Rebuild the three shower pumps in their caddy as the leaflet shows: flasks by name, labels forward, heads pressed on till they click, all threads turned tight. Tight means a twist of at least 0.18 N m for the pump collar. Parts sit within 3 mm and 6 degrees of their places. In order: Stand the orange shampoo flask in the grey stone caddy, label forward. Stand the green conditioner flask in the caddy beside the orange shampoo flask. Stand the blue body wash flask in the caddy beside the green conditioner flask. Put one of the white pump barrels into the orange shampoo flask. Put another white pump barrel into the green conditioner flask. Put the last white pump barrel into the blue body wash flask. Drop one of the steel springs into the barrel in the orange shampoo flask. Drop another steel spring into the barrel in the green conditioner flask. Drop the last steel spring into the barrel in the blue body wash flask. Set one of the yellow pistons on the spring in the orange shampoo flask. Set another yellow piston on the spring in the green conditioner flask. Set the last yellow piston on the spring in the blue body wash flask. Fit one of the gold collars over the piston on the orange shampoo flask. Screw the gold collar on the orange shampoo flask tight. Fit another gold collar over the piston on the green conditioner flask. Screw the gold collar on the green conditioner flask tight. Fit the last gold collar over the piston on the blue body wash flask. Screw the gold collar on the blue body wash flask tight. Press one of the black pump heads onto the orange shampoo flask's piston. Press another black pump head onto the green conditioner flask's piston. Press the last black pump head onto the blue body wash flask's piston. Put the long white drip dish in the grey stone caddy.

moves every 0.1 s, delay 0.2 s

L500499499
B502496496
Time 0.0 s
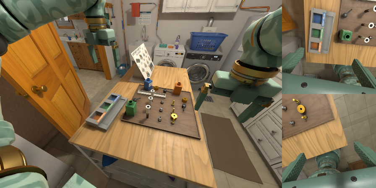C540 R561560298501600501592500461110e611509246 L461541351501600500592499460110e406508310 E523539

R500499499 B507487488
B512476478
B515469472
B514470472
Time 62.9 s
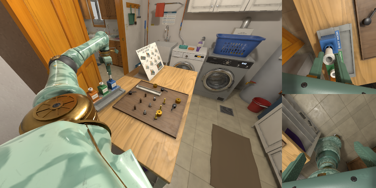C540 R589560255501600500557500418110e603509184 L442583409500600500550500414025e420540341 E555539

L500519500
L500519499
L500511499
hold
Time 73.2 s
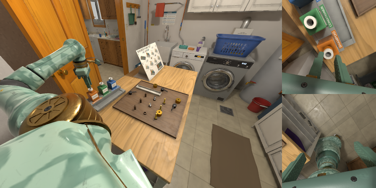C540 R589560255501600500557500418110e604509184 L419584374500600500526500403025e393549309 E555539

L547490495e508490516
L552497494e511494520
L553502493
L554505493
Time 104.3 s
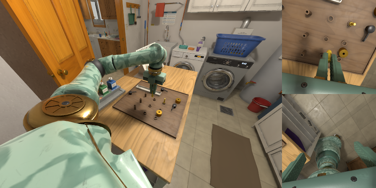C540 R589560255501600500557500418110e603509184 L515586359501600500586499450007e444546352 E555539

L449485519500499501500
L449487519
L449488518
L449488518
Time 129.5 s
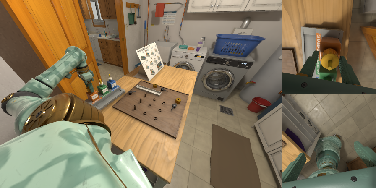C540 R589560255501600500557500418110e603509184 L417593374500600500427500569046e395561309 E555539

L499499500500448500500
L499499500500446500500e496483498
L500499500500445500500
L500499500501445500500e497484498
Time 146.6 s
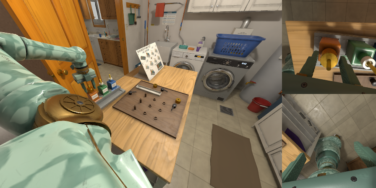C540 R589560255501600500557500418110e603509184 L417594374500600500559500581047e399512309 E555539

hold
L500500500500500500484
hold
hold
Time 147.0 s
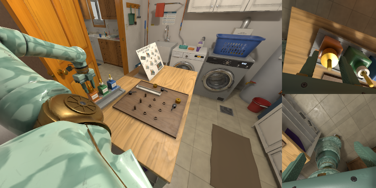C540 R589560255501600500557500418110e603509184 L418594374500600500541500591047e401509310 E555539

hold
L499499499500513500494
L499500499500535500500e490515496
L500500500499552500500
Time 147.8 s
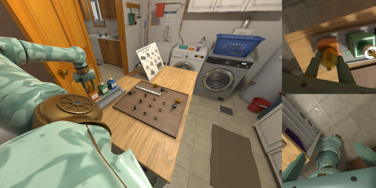C540 R589560255501600500557500418110e603509184 L417594374500600500591500541035e397516308 E555539

L500501499499558500500
L500501500499558500500e494523499
L501501500499558500500
L501501500499559500500e496522499
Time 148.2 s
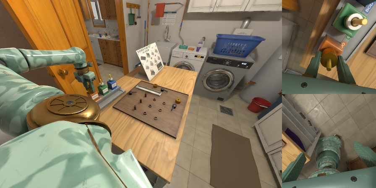C540 R589560255501600500557500418110e604509184 L417594374500600500592500460035e394525307 E555539

L501501499499558500500
L501501499499558499500e497521498
L501502499499559499500
L501502500499559500500e499523500
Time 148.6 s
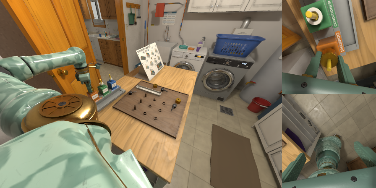C540 R589560255501600500557500418110e604509184 L417594374500600500532501405035e392534306 E555539

L501502499499559500500
L501502499499558500500e500522500
L501502499499558499500
L501502499499558500500e502520502
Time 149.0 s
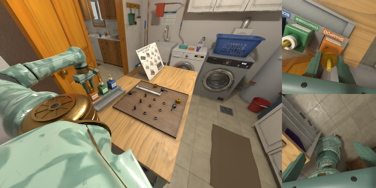C540 R589560255501600500557500418110e603509184 L417594374500600501450500413035e391542306 E555539

L501502499499559500500e503522502
L501502499499560500500
L501502500499559499500e504520504
L501502500499560500500e506523504
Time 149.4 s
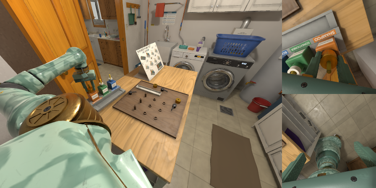C540 R589560255501600500557500418110e603509184 L417594374500600501403500477035e392550307 E555539

L501501500499560500500
L502501500499548500500
L502501500499526499500
hold
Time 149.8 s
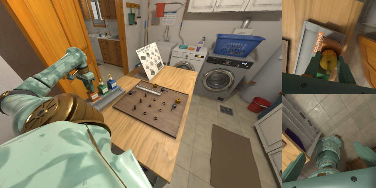C540 R589560255501600500557500418110e603509184 L417594374500600500417500555035e394558308 E555539

L501501499500501499500
hold
L501500499500500499506
L501500499500500499513
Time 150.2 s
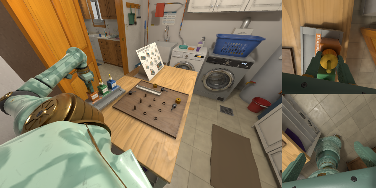C540 R589560255501600500557500418110e603509184 L417594374500600500425500566034e394560309 E555539

hold
hold
hold
L500500500500489500500e500499500
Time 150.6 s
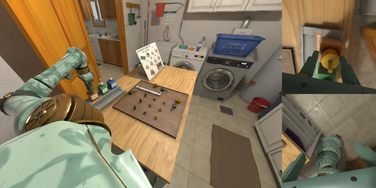C540 R589560255501600500557500418110e603509184 L417594374500600500425500566047e394560308 E555539

L500500500500471500500
L500499499500457500500e496487498
L499499499500451501500
L500499500500451500500e496482498
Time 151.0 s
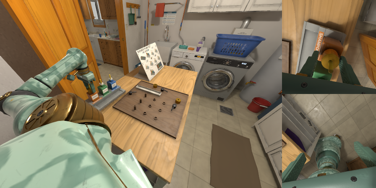C540 R589560255501600500557500418110e604509184 L417595374500600500410500544047e394559308 E555539

L500499500501451500500e497484499
L499499499501451500500
L499499499500451500500e497484497
L499499500500451500500
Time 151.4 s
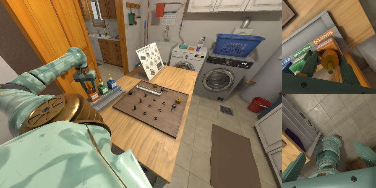C540 R589560255501600500557500418110e603509184 L417594374500600500403500476047e392552307 E555539

L500499500500451500500e499484500
L500499500501461500500
L500499500501480500500
hold
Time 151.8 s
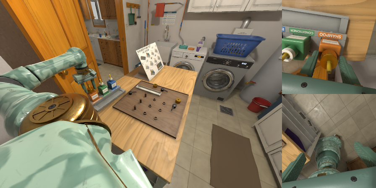C540 R589560255501600500557500418110e603509184 L417594374500600500441500419047e391545306 E555539

hold
L500500499500501500484
L500500499
L500500499499500500494
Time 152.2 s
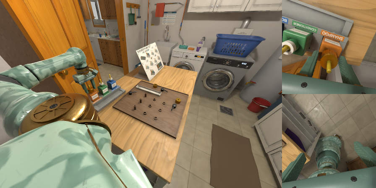C540 R589560255501600500557500418110e603509184 L417594374500600500450501414041e391543306 E555539

L500500499499500500500
L500500499499513500500
L500500499499535500500e501513501
L500500499499552500500
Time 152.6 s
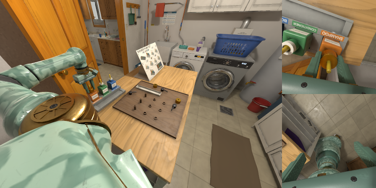C540 R589560255501600500557500418110e603509184 L417594374500600500449501414034e391543306 E555539

L500501500500558500500e503522503
L500501500500561500500
L500501500500561500500e504523504
L501501501500560500506
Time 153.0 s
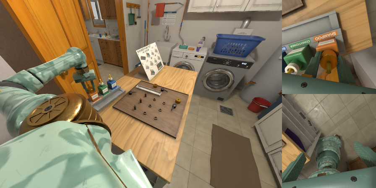C540 R589560255501600500557500418110e603509184 L417594374500600500405500468035e392549307 E555539

L501501501499560500492e506521504
L501501500499547500500
L502501500500526499504
hold
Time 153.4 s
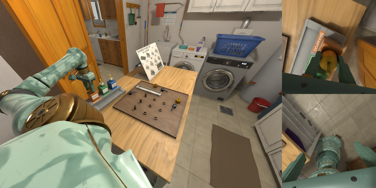C540 R589560255501600500557500418110e604509184 L417595374500600500412500547035e394557308 E555539

hold
hold
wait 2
L502501500499501500513
hold
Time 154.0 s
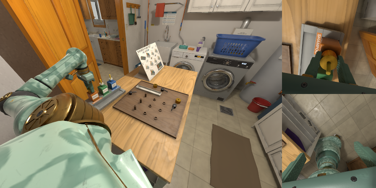C540 R589560255501600500557500418110e604509184 L417595374500600501419499559034e394560308 E555539

hold
hold
L499499499
hold
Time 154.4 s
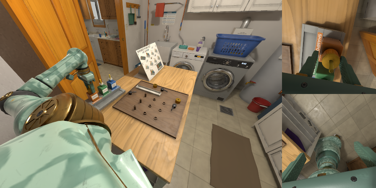C540 R589560255501600500557500418110e603509184 L418595374500600500419500559047e394559308 E555539

hold
hold
L500500500501476500500
L500500500501453500500e496487498
L499499499500442500500
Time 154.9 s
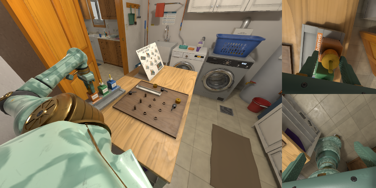C540 R589560255501600500557500418110e603509184 L417595374500600500419500559047e394559308 E555539

L500499499500442500500e496481498
L500499500501442500500
L499499500501442500500e497481498
L499499500501442500500
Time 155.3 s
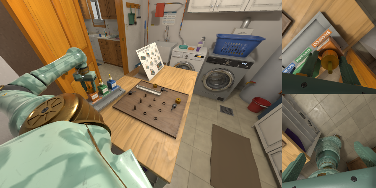C540 R589560255501600500557500418110e603509184 L417595374500600499401500489047e392552307 E555539

L500497499500446500500e499482500
L500486499500465500500
L501472500500486500500
L504461502500496500500
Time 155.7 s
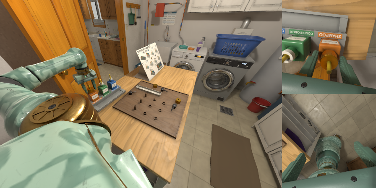C540 R589560255501600500557500418110e604509184 L417595374500600500439500420047e391544307 E555539

L510457505500496499500e506478510
L521463509499492498500e510480517
L532473513499488498506e513482521
L539484516499485497500e516486526
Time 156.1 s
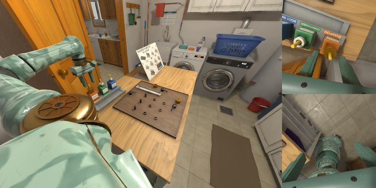C540 R589560255501600500557500418110e604509184 L419580375501600500452500412047e392535308 E555539

L542492517499484496500e517493527
L543498518499483496500e518498527
L545503519500482496500e520502528
L547507520500481496500e521505527
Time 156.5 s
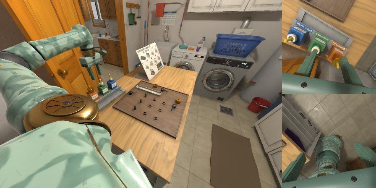C540 R589560255501600500557500418110e603509184 L434573381505600499471500404053e399530318 E555539

L548509519500481495500e522509527
L547511519501481495500
L547512519501481496500
L547513519502482496500
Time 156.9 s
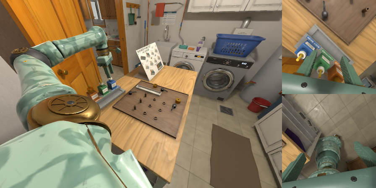C540 R589560255501600500557500418110e603509184 L454575389511599499497499400053e407531330 E555539

L548513520502482496500
L547513520502481495500
L547513520502481495500
L547513519503481496500
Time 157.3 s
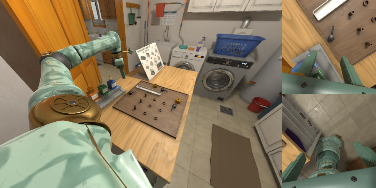C540 R589560255501600500557500418110e603509184 L473580397516599504524500403053e418537340 E555539

L547512519503481496500
L547513520504482496500
L547514520504482497500
L547516520504481497500e542513512
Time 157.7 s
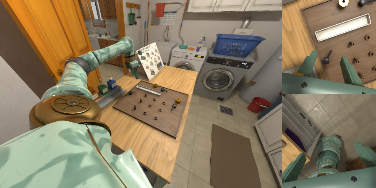C540 R589560255501600500557500418110e603509184 L493586405520597510550499413053e432545348 E555539

L547518520504481497500e543511509
L546520520505482497500
L545523519505482497500
L539527517505484498500
